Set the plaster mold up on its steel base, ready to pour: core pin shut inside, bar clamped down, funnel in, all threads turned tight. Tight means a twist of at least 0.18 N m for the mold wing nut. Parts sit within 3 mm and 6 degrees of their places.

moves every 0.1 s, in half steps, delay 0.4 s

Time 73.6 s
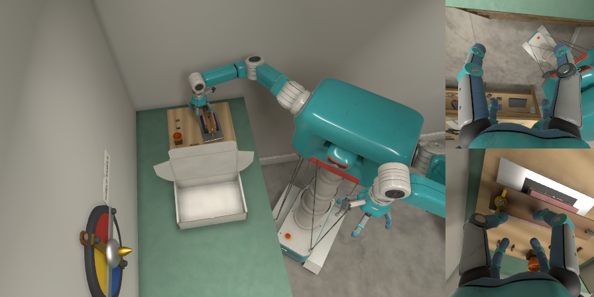C557 R463835525499600501485501401056t500467622i537500623m500536623r464500623e534780542 L598728338500600500415500553126t500573623i573500623m500427623r427500623e663706331

R526500515500478500500t500495501
R511498513500472500500t500503501i496500500m500496500r504500500e511504503
R502498512500470500500t500512500i488500500m500488500r512500500
R500498513500470500500i488500500m500488500
R500498513500476500500t500513500i488500500m500488500r512500500e503500501
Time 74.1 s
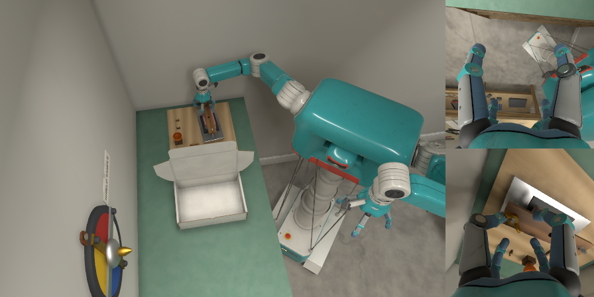C557 R469836530499600501499501400059t500464623i537500623m500536623r464500623e541779546 L598728338500600500415500553126t500573623i573500623m500427623r427500623e663706331

R501498510500482500500t500505500i495500500m500494500r505500500e501510497
R501498508t500505500i495500500m500494500r505500500e503516495
R501498508t500503499i496500499m500496499r504500499e503514495
R501498504500500500500t500511496i486500494m500486494r514500494e501508497
R501498502t500503499i497500499m500496499r503500499
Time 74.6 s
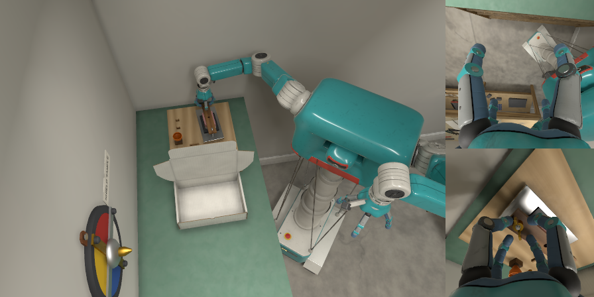C557 R470836533499600501523501403031t500479623i523500623m500523623r477500623e542780546 L598728338500600500415500553126t500573623i573500623m500427623r427500623e663706331

Rt500507497i489500496m500488495r511500496
Rt500495502i504500503m500505503r496500503
Rt500496502
Rt500494502m500507503
Rt500498501
